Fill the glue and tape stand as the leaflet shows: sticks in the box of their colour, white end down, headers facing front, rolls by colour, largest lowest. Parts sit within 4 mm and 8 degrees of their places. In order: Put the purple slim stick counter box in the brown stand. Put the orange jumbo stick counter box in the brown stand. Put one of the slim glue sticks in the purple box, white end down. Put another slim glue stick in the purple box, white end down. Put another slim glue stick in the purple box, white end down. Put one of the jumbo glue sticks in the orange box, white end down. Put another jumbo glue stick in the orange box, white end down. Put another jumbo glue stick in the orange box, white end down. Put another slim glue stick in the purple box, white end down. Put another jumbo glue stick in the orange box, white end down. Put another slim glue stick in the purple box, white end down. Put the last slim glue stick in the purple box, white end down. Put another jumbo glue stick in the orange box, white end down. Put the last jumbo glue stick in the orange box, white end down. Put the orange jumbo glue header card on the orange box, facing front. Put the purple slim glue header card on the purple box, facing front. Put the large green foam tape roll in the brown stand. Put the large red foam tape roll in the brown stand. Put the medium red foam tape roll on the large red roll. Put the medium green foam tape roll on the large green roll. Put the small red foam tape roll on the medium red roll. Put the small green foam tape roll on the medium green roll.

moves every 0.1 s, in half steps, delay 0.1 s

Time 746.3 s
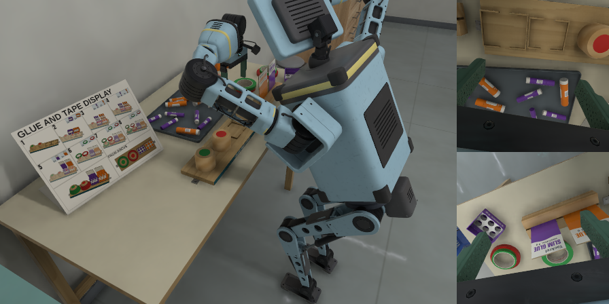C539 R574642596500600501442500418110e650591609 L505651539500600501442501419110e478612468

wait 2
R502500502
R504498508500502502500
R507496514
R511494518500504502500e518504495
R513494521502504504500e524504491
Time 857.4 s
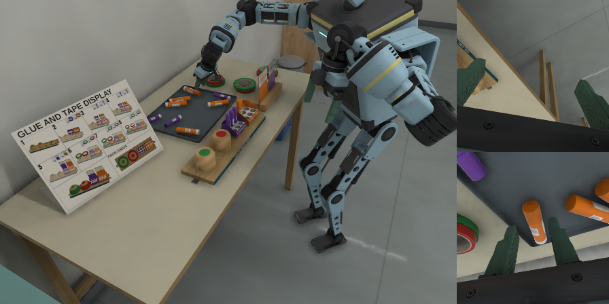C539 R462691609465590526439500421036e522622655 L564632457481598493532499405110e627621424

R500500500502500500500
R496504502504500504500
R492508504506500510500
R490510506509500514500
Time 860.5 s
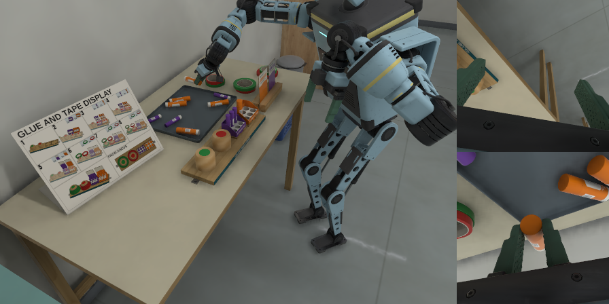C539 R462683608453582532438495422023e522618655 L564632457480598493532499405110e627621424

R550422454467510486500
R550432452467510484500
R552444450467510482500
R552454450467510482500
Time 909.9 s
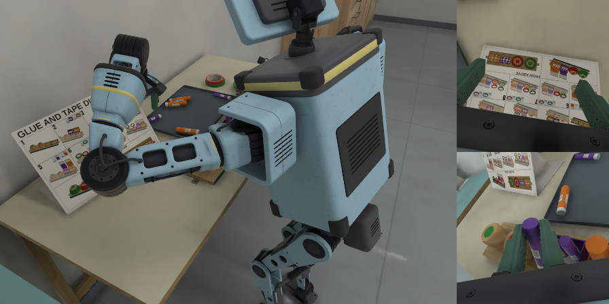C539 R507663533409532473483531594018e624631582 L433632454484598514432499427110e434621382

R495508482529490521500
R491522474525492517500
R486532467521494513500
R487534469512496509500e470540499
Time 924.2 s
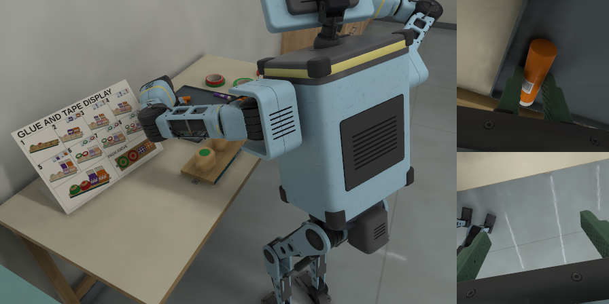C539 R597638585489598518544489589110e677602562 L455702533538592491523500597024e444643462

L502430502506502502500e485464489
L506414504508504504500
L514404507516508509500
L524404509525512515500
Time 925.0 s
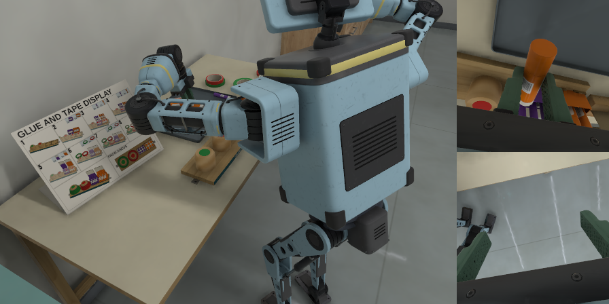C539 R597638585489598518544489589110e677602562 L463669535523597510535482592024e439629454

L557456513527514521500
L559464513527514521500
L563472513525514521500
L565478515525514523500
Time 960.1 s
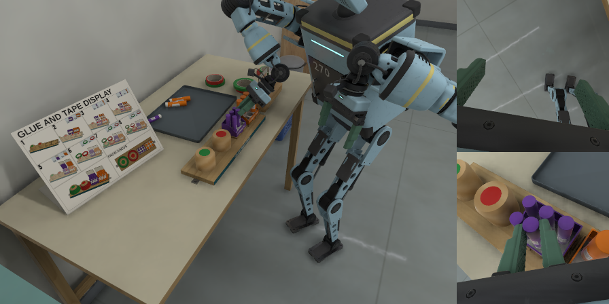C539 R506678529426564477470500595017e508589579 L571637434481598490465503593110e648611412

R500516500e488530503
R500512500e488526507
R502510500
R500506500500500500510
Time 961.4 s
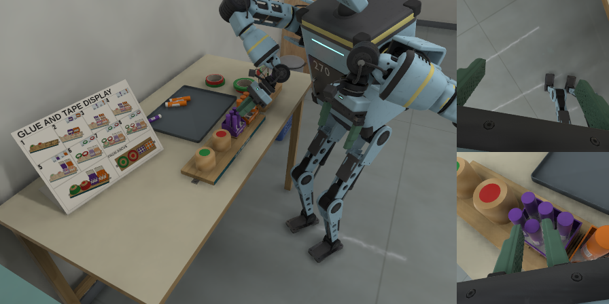C539 R507677530426564477470500595025e506592581 L571637434481598490465503593110e648610412

R449466526512494493500
R415490532516492491500e479504611
R398502537518492491500e472540621
R398504539520490491500e476556617
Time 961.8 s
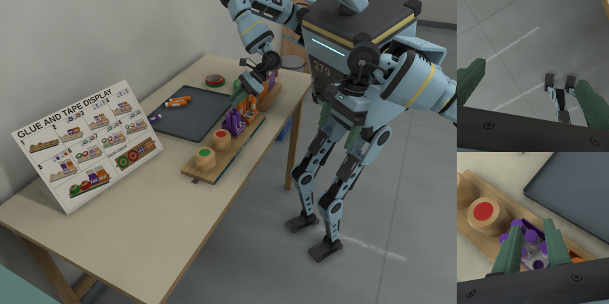C539 R498670535430569480466493594026e505586598 L571637434481598490465503594110e648611412

R400498537520490491500e489550599
R402506539520490491500e496538578
R400504537518488491500e501534562
R400504537518488491500e502524544
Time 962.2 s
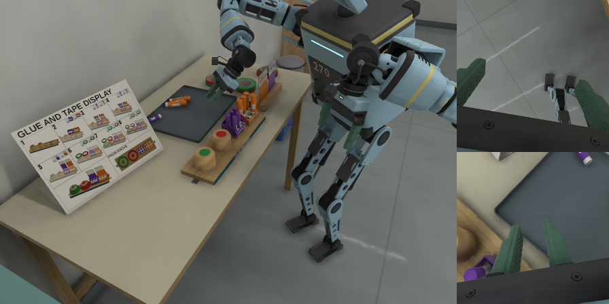C539 R476671543437576485458483589026e501597619 L571638434481598490465503594110e648611412

R402510537518488489500e503508524
R404518535516488489500e499518512
R406526535516488491500e492536502
R410536536516488489500
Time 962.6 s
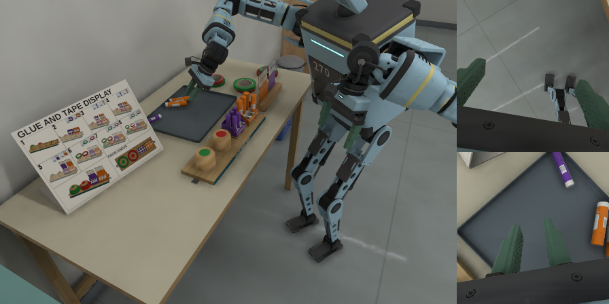C539 R454672551445582489449477583026e502601626 L571637434481598490465503593110e648611412

R412542534514488489500
R415548530514488491500
R425552528514490491500
R435548521510492494500
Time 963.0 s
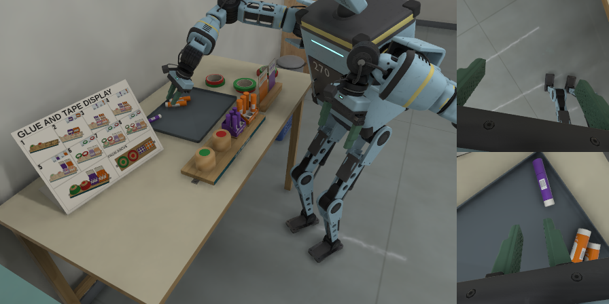C539 R434682558452587494440472575026e499609622 L571637434481598490465503593110e648611412

R453538516508494496500
R471528511506494496500
R486514505
R496504500 L500500500
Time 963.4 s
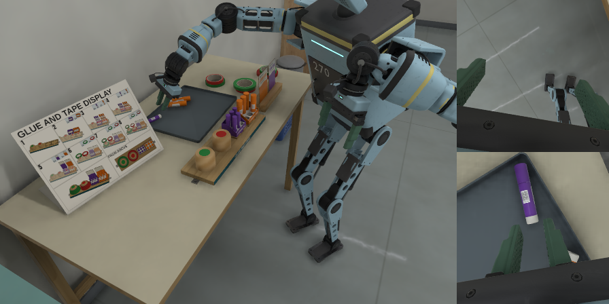C539 R422690563456590497435471570026e497616615 L571637434481598490465503593110e648611412

hold
hold
R496514494
R489528488500502500500
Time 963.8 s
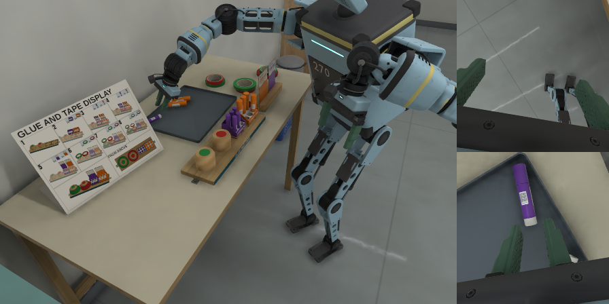C539 R422690563456590497435471570026e497617614 L571637434481598490465503593110e648611412

R488536491
R488538499
R492534504
R496528506
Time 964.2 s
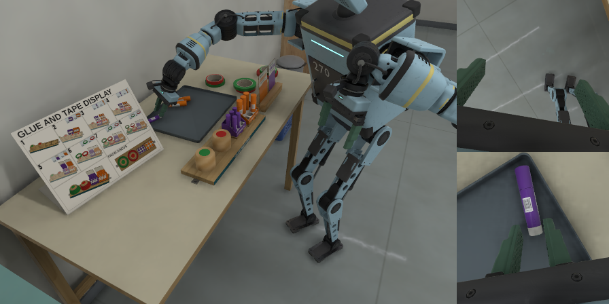C539 R419698561456590497435471570026e497622610 L571637434482598490465503593110e648611412

R498516502
hold
hold
R500500502500500500496
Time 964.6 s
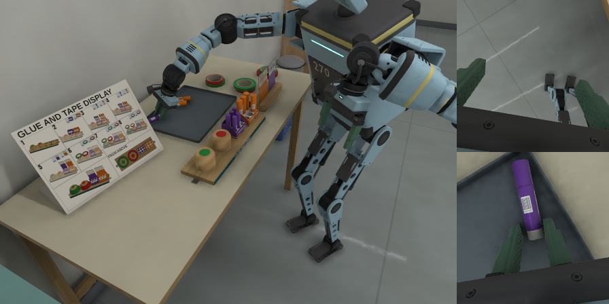C539 R418701562456590497435471570026e497624609 L571637434481598490465503593110e648611412

hold
R500500500500500500496
hold
R500500500500500500496
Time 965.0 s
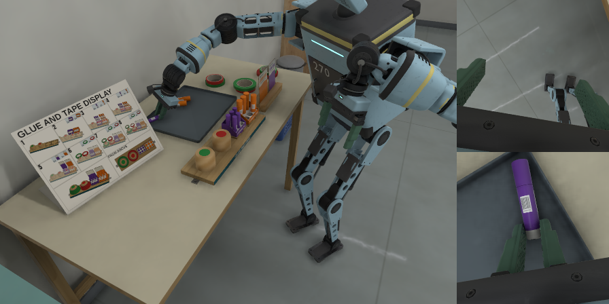C539 R418701562456590497435471570019e497624609 L571637434481598490465503594110e648611412

hold
hold
hold
R504480496e500480502
R508458492500502500500
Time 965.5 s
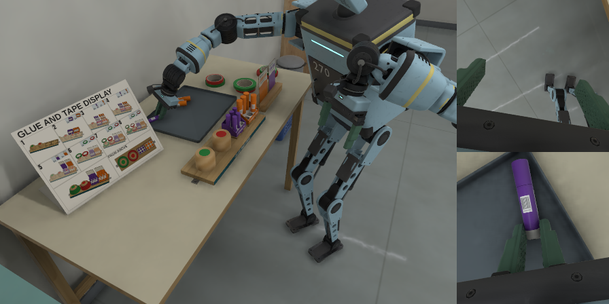C539 R418701562456590497435471570018e497624609 L571637434482598490465503593110e648611412

R514446489496510498500
R518450491492520494500
R518464497490528490500
R516480501487532489500
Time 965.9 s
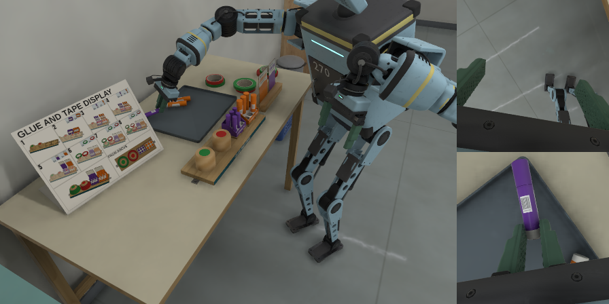C539 R422690560458591498442476578018e497618611 L571637434481598490465503593110e648611412

R514490501487534489500
R514488501487534489500
R516490501489534488500e502488498
R516490503489534488496
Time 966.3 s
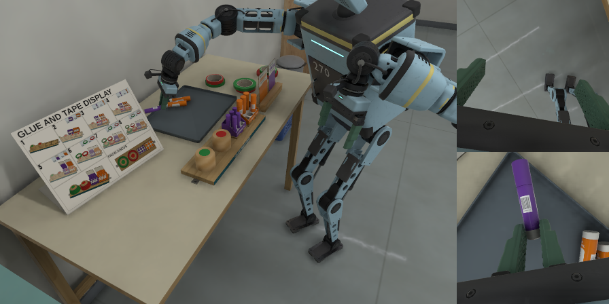C539 R425688560466594498463488592018e497616612 L571637434482598490465503593110e648611412

R516492503489534488500
R516492503491536488500
R516492503493536488500
R516492501494536490500
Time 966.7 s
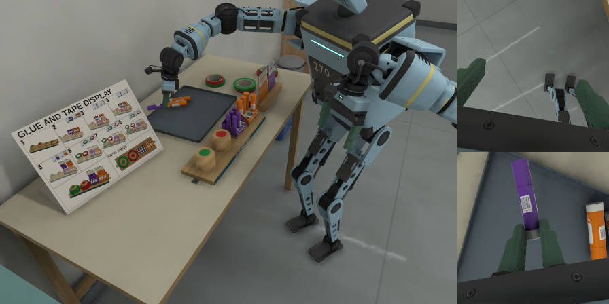C539 R429686561475597499488498599018e497615611 L571637434481598490465503593110e648611412

R516494501494536490500
R516494501494536490500
R516496503496536490500e500494494
R516496503496536490500e500492494
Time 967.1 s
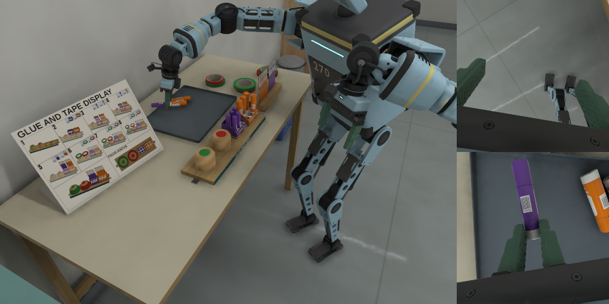C539 R432684561482598500516503599018e497614611 L571637434481598490465503593110e648611412

R516496503496536490500e500496498
R516498503497536488500e502498496
R516496503497536488500
R514496501498536490500
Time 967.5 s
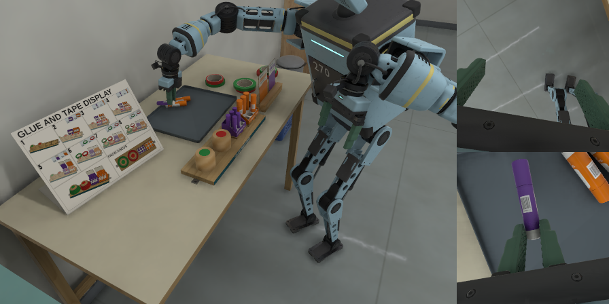C539 R436684562491600501543503590018e497613610 L571637434482598490465503594110e648611412

R516500503500536490500
R518500501502536490500
R516500501502536492500
R516500501502538492500
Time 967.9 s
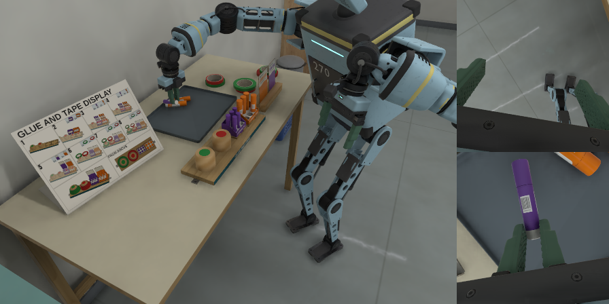C539 R439683562499600502566499575018e497614609 L571637434481598490465503593110e648611412

R516502503502538490500
R516502503504536490500e500498490
R516504501504536490500e499496488
R516502501506536492500
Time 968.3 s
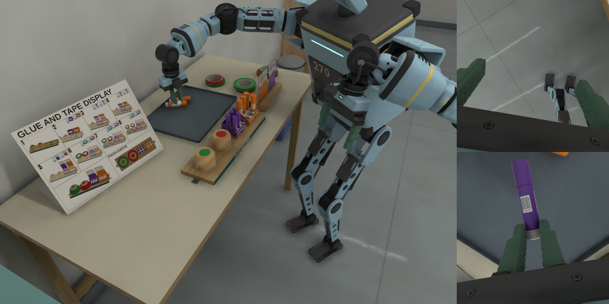C539 R443684563507600502584492553018e497614608 L571637434481598490465503593110e648611412

R514504503506536492500
R516506503506536490500
R516506503508536490500
R516506501508536492500
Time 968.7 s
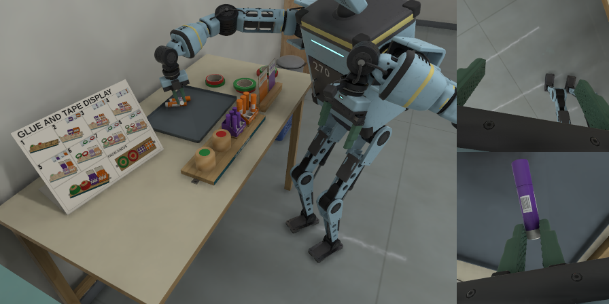C539 R446685563516599503595484527018e497615607 L571637434481598490465503593110e648611412

R516508501508536492500
R516510503510536492500
R516510503510536492500
R516510503512534491500e500504490
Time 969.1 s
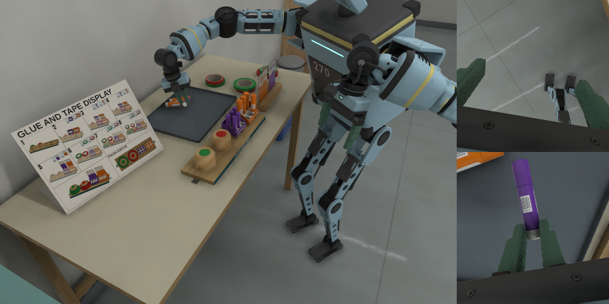C539 R450687564524597504597476499018e497617606 L571637434481598490465503593110e648611412

R516512503512534491500e499504488
R516512501512534491500e499508488
R516512501512536491500
R518516503514534491500
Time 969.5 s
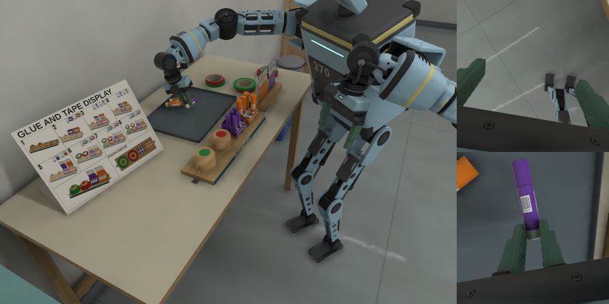C539 R453689564532595505591471471018e497618604 L571637434481598490465503593110e648611412

R516516503516534491500
R514516501516534491500
R514516501514530493500
R514516501512526493500
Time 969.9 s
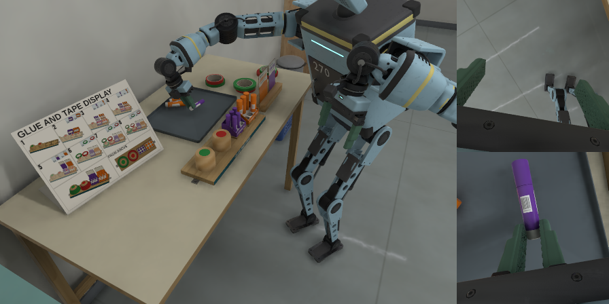C539 R457693565540592506578470445018e497622601 L571637434481598490465503593110e648611412

R510524502510518496500
R506528502506510498500
R502518500
hold
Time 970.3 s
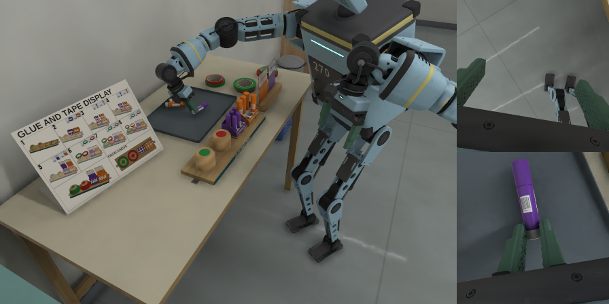C539 R459698565543590506570471435018e497625600 L571637434481598490465503593110e648611412

R500500500
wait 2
R498506500
R500514500
R502518500
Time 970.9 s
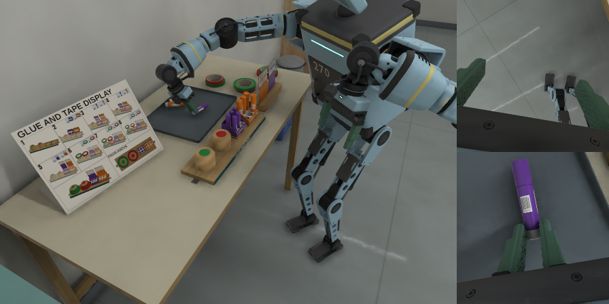C539 R458699565543590506570471435018e497626599 L571637434481598490465503593110e648611412

R500516500500502500510
R500510500
R500502500500500500500
R500500500
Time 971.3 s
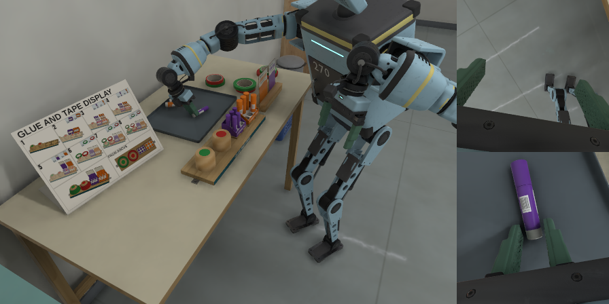C539 R459702565543590506570471434028e498628599 L571637434481598490465503593110e648611412

hold
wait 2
R496482498
R492458498e498472500
R492434504500500504500e495450516
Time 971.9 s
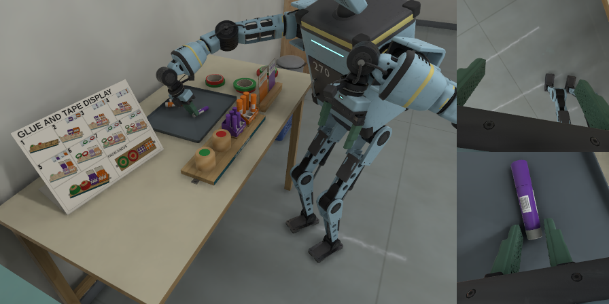C539 R458700565543590506570471435028e497628598 L571637434482598490465503593110e648611412

R496424510500498508503e498436538
R507422520501496514500
R519432529503496518500
R524430533503496522500
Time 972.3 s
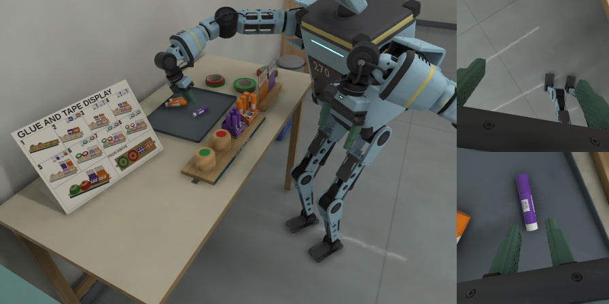C539 R458685567538592507572476436031e497614607 L571637434482598490465503593110e648611412

R530422537501494526500e523444595
R534414540501494528500
R536412542503494528500
R538414540503494528500
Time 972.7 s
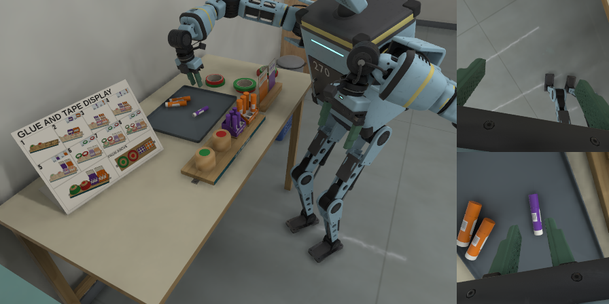C539 R465668575518598509578491438031e502601628 L571637434481598490465503594110e648611412

R540414538503496528500
R546416538501498530500
R554420537499502530500
R560426535497504530500
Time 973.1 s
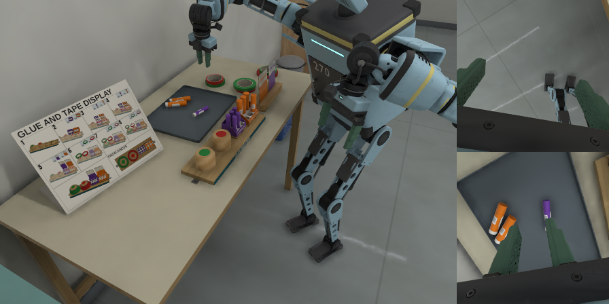C539 R475650584496599511580510440031e512594645 L571637434481598490465503594110e648611412

R565434529493506530500e539518562
R566446531492508532500e537532560
R560460539494506532500e535540554
R538478536499500530500e526536541
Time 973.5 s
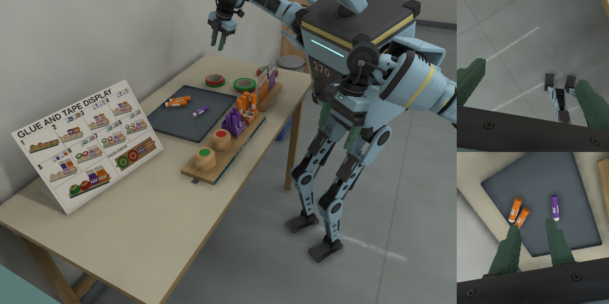C539 R489636591472596507572526436031e521597660 L571638434482598490465503594110e648611412

R501508512507494526500
R469528477513492517500
R455536440510494510500
R454540418504498504500
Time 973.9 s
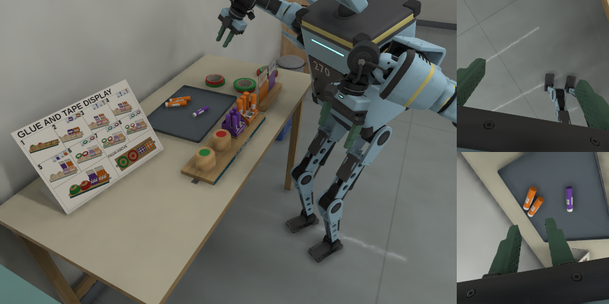C539 R490636593453588509567542439031e522601663 L571637435481598490465503593110e648611412

R456550416500500500500
R461564428494500498500e459498438
R465582448484500495500e477518473
R469596471476498491500e490542502
